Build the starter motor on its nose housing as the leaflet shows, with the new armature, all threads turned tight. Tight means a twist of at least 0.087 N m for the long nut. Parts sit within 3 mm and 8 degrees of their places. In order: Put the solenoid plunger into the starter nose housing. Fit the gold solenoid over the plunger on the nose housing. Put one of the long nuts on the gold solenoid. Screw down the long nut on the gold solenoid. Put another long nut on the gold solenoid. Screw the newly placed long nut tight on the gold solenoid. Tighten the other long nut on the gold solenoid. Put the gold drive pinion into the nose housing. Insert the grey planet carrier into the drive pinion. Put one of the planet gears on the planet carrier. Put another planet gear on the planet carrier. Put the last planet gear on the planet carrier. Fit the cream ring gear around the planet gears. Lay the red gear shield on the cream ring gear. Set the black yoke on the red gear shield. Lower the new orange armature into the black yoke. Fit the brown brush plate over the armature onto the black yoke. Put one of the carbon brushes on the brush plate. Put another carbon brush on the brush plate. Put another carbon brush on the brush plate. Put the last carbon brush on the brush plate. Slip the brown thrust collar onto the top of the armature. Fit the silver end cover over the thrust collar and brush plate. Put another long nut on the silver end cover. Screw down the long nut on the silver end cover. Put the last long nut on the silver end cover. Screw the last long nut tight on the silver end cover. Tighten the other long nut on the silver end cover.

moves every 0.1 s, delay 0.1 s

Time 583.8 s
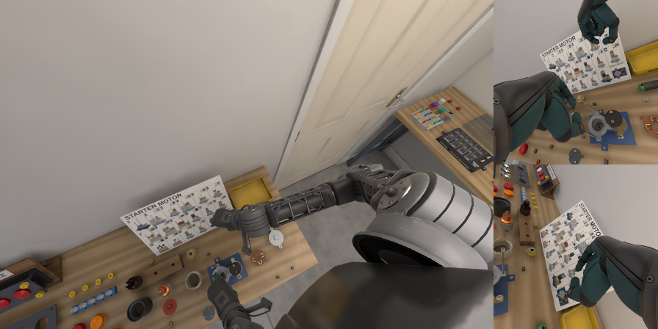C565 R479687275498600499406499533005t518532606i518562608m506543574r490540566e591634293 L480688226500600499571499430006t518468607i518438608m507456574r490460566e453634129

B513535440
B509531449
B507525459
B505518469
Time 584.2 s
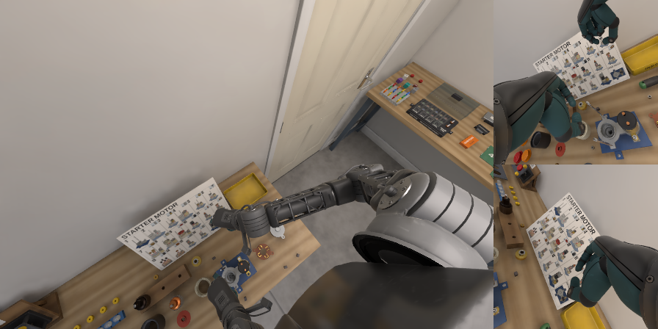C564 R480687277498600499405499531005t518532606i518562608m506543574r490540566e591634297 L482689227500600499573499431006t518468607i518438608m507456574r490460566e456634130

B502512480
B501505491
hold
hold
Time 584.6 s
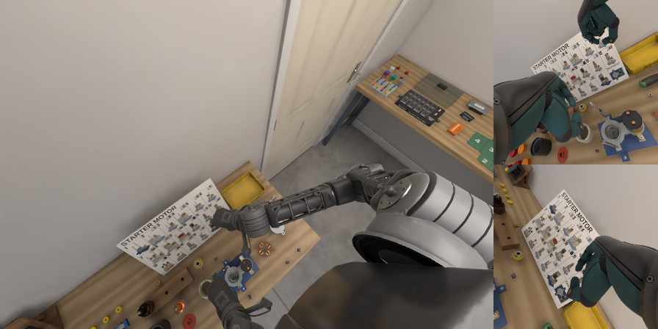C565 R479689276498600500404499528005t518532606i518562608m506543574r490540566e590636299 L483691227500600499575500434006t518468607i518438608m507456574r490460566e461636128

hold
hold
hold
hold
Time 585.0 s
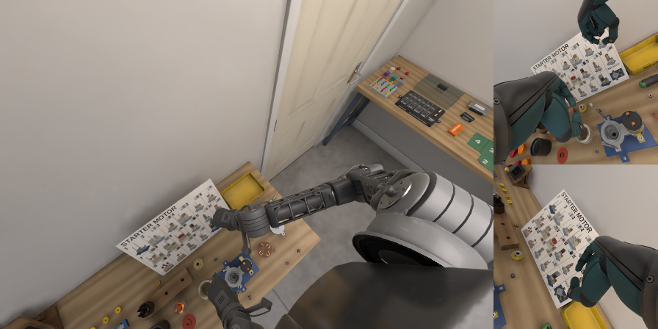C564 R479689276499600499404499528005t518532606i518562608m506543574r490540566e590636299 L483691226500600499575499434006t518468607i518438608m507456574r490460566e461636128

R503510494500492500500t500498500i500501500
R506520488499485500500
R508525485499481499500t500499500
R507524485499481499500
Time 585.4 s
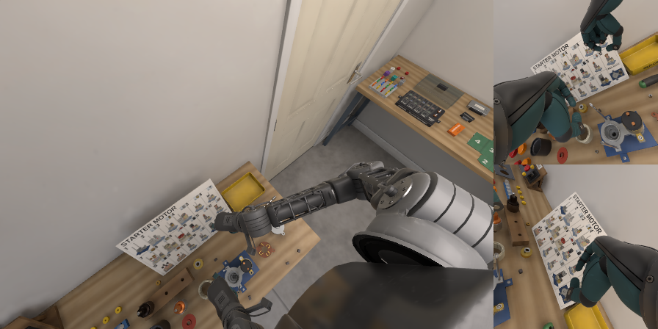C564 R481696272499600499401500511007t518531606i518563608m506543574r490540566e590635302 L483691226500600499575499434006t518468607i518438608m507456574r490460566e461636128

R507524485499481500500
R508525485499481500500
R507525485499480500500
R506525485498480499500
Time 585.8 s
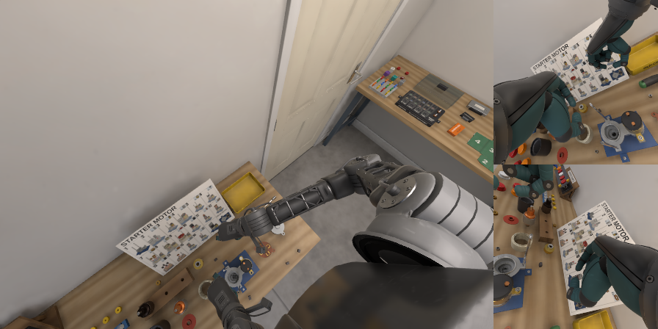C564 R484706265500600498401500483007t518531606i518563608m506543574r490540566e588633306 L483691226500600499575499434006t518468607i518438608m507456574r490460566e461636128

R507525485498481499500
R507524484499481499500
R508524484499480500500
R507524484498480500500
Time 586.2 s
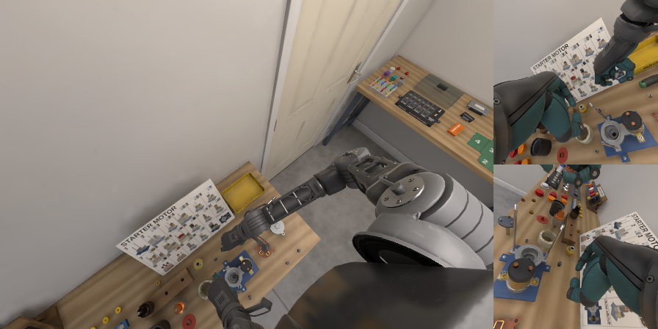C564 R487717259502600497410500456007t518531606i518563608m506543574r490540566e580632310 L483691226500600499575499434006t518468607i518438608m507456574r490460566e461636128

R507525485498481499500
R507525484499481499500
R507525484499480500500
R507525485499480499500
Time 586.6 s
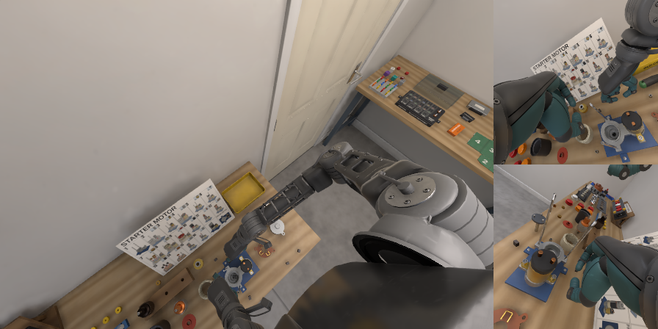C564 R490727252504600496426500432007t518531606i518563608m506543574r490540566e568631314 L483691226500600499575499434006t518468607i518438608m507456574r490460566e461636128

R506525487499481499500e457496504
R505525488499482499500e458497500
R504524493499486500500
R502521496499491500500
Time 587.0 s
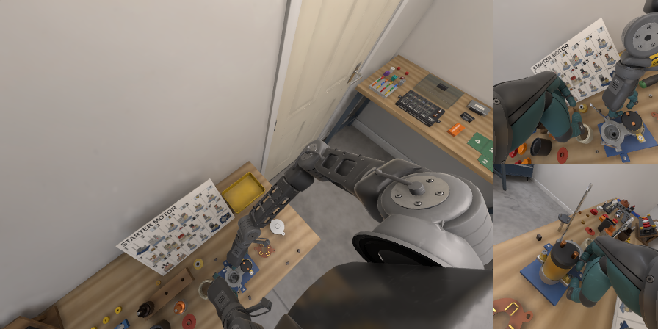C564 R492738247505600496445499416007t518531606i518563608m506543574r490540566e552631314 L483691226500600499575500434006t518468607i518438608m507456574r490460566e461636128

R501513498
hold
hold
hold
hold
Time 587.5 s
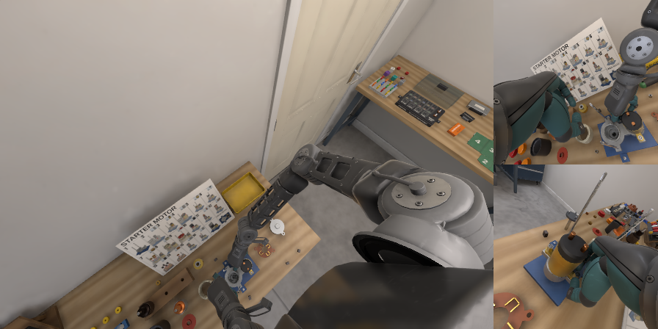C564 R493741247506600496448499415007t518531606i518563608m506543574r490540566e550632312 L483691226500600499575499434006t518468607i518438608m507456574r490460566e461636128

R500500500500498500500
R501499500t500505500i500495500
R500499500500498500500
Ri500495500
Rt500497500i501494500
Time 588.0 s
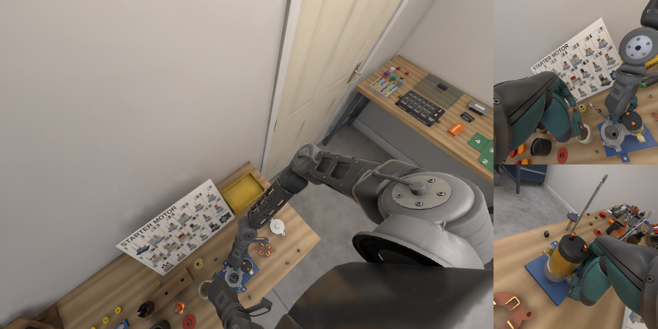C564 R493741247506600496450499413001t518535607i518559608m506543574r490540566e549631312 L483691226500600499575499434006t518468607i518438608m507456574r490460566e461636128

Ri501497500
Rt501507495i502492494m500500499r500500499
Rt502518490i503485488m500500497r500500497
Rt503521488i504481485
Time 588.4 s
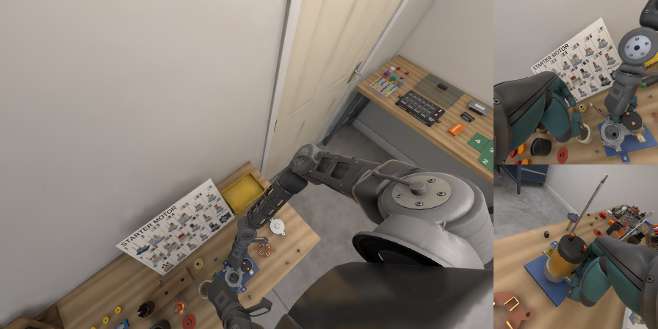C564 R493741247506600496450499413000t518535605i519556608m506543573r490540565e549632312 L483691226500600499575499434006t518468607i518438608m507456574r490460566e461636128

Rt503519489m500500497r500500497
R501500500m500500497r500500497
Rt503521486i505479482m500500497
Rm500500497r500500497
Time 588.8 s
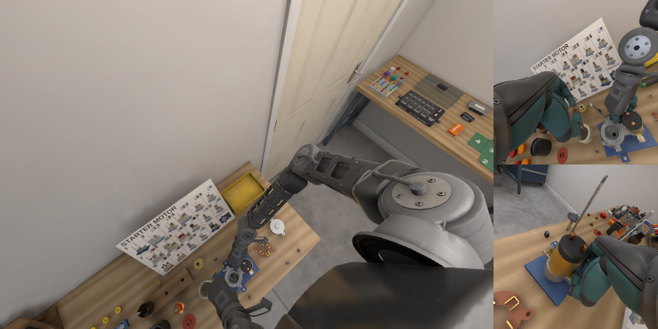C564 R493741247506600496451499413000t518536606i519556608m506543569r490540561e549631312 L483691226500600499575499434006t518468607i518438608m507456574r490460566e461636128

Rm500500497
R501500500500502499500m500500497r500501497
R501500500500507499500
R501500500500513500500m500501498
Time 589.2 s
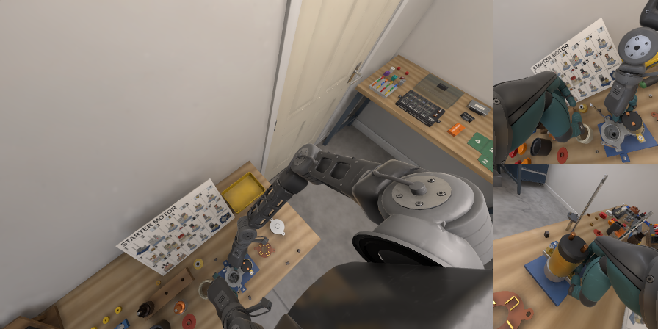C564 R493741247506600495449499414000t518536606i519556608m506543565r490541558e550632312 L483691226500600499575499434006t518468607i518438608m507456574r490460566e461636128

R501500500501516500500m500501498r500501499
R501500500501516500500
R501500500500511500500
Rm500501499r500501499
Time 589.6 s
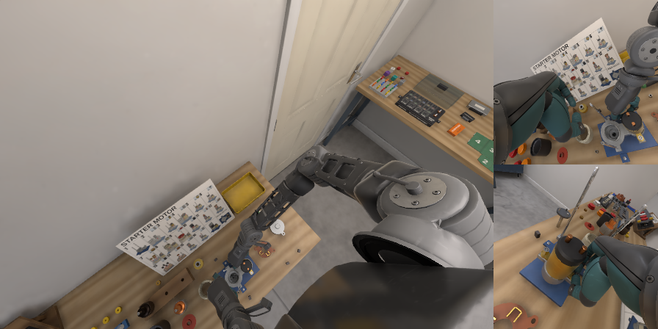C564 R493741247505600495432499427000t518536606i519556608m506544563r490542556e559634310 L483691226500600499575499434006t518468607i518438608m507456574r490460566e461636128

hold
hold
R501500500500506500500
R501501500500512500500
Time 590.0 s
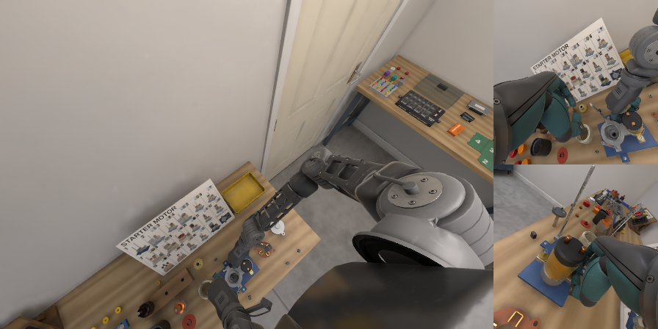C564 R493741247505600494430499428000t518536606i519556608m506545562r490543556e561635309 L483691226500600499575499434006t518468607i518438608m507456574r490460566e461636128

R501501500501514500500
R501501500501514499500
hold
R501501500500504500500
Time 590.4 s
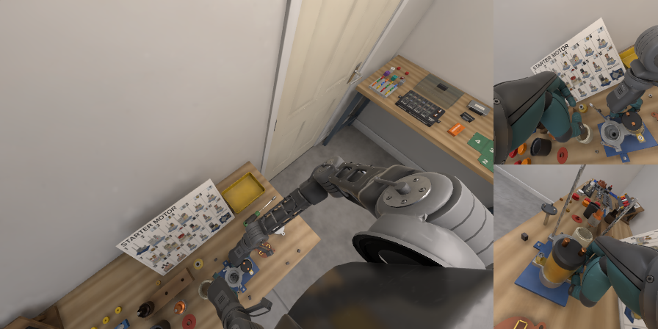C564 R493741247504600494418500443000t517536606i519556608m506545562r490543555e571639303 L483691226500600499575499434006t518468607i518438608m507456574r490460566e461636128

hold
hold
R501501500500506500500
R501500500500512500500
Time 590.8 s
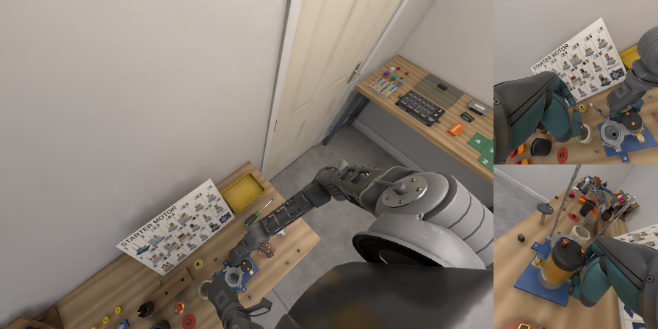C564 R493741247504600493417499444000t518536606i519556608m506545562r490543555e573640301 L483691226500600499575499434006t518468607i518438608m507456574r490460566e461636128

R501500500500514500500
R501501500501514499500
R501501500501509499500
hold
